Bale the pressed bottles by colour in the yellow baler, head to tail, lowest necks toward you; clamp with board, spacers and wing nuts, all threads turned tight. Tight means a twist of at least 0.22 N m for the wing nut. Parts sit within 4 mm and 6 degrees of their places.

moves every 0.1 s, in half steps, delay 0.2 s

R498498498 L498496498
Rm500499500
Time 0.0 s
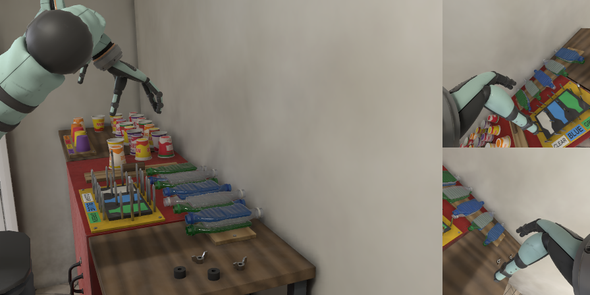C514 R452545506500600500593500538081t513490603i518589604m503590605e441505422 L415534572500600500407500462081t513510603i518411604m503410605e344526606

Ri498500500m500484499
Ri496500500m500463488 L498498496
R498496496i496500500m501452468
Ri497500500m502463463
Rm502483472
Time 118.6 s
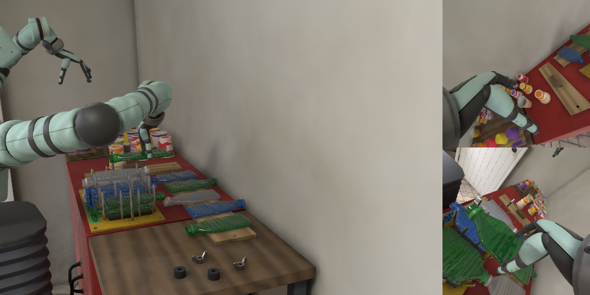C514 R438588566501600501464500593046t513499605i513579606m505538553e433547476 L371543658500600500416500446081t513510603i518411604m503410605e293532679

R464552458
R485548481498498502500
R496530496
R498514500
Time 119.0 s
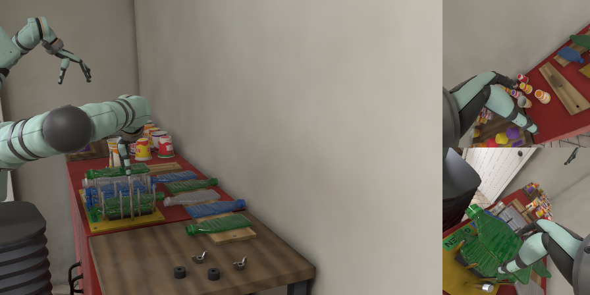C514 R432597558501600500463500593046t513499605i513579606m505538553e426547466 L371543658500600500416500446081t513510603i518411604m503410605e293532679

hold
hold
hold
hold
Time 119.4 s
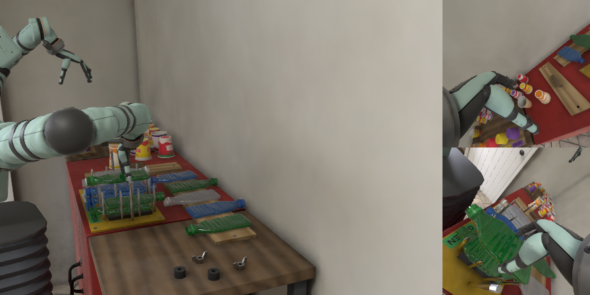C514 R432599558500600500463500593046t513499605i513579606m505538553e426548467 L371543658500600500416500446081t513510603i518411604m503410605e293532679

hold
hold
hold
hold
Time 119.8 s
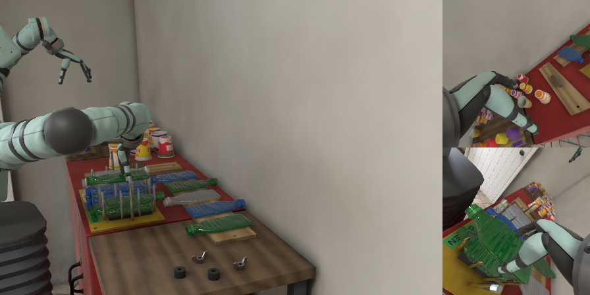C514 R432599558500600500463500593046t513499605i513579606m505538553e426548467 L371543658500600500416500446081t513510603i518411604m503410605e293532679

hold
R498498500
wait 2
R498496500
R498498500
R498504500
R498514498
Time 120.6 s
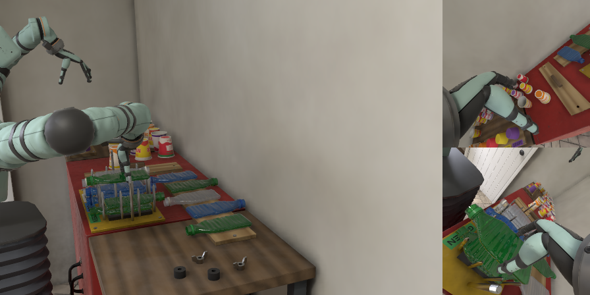C514 R432599558500600500463500593046t513499605i513579606m506538553e426548467 L371543658500600500416500446081t513510603i518411604m503410605e293532679

R498532498
R498544498
R500542498
R500536498
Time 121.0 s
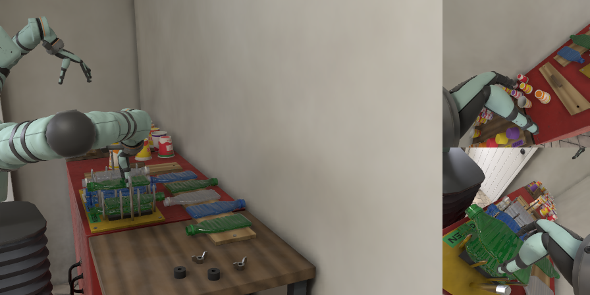C514 R432606558500600500463500593046t513499605i513579606m505538553e427550467 L371543658500600500416500446081t513510603i518411604m503410605e293532679

R498526500
R496518502
hold
hold
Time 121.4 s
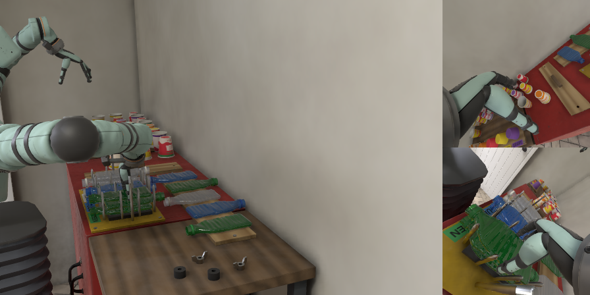C514 R432613558500600500463500593046t513499605i513579606m505538553e429552468 L371543658500600500416500446081t513510603i518411604m503410605e293532679

hold
R498498498t501503500i500496500
R498500498t500501500i500499500
Rt500499500i500501500
Rt500499500i500502500
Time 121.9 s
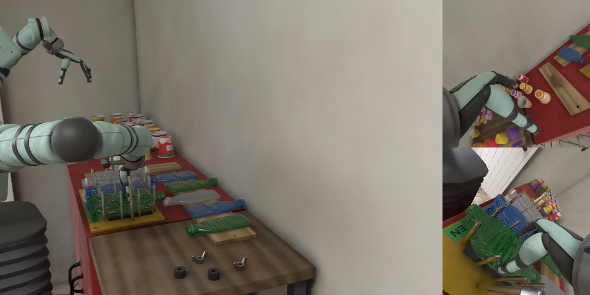C514 R432613558500600500463500593047t513499605i513579605m506538553e429552468 L371543658500600500416500446081t513510603i518411604m503410605e293532679

Rt500498500i500502500
Rt500498500i500503500
Rt500494499i500506499m500499503
Rm500499506
Rm500499506
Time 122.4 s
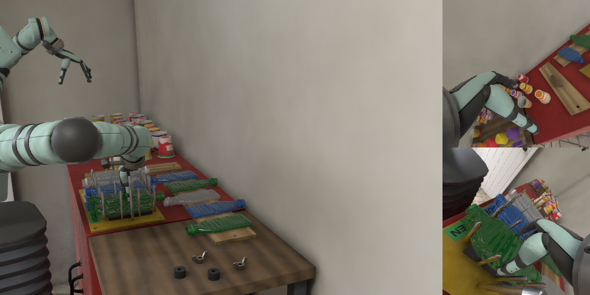C514 R432613558500600500463500593052t513496605i513583605m506538553e429552468 L371543658500600500416500446081t513510603i518411604m503410605e293532679

Rm500500505
Rm500500504
hold
hold
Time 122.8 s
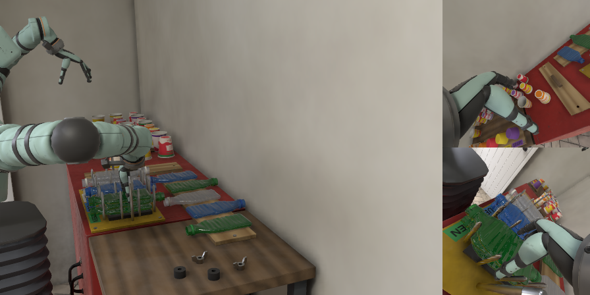C514 R432613558500600500463500593058t513491604i513587604m505536560e429552468 L371543658500600500416500446081t513510603i518411604m503410605e293532679

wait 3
R500496498t500501500i500499500
R500492498
R498484498
R496470498
